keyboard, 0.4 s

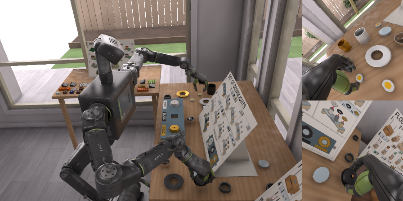R 140 865 748, -1 100 0, 97 1 -22, 44, tips 15 17 124, 24 75 125, 6 76 126, -10 40 61, -21 40 55. L 268 883 1540, 0 100 0, -99 0 11, 35, tips 15 -22 125, 24 -72 125, 6 -72 125, -10 -40 66, -21 -39 60. Base. Camera 1752, -4 52 85, 100 8 0

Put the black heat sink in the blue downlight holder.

R> a10 r47 w62 q10 x15 ring 0 1 -4 little 0 1 -2
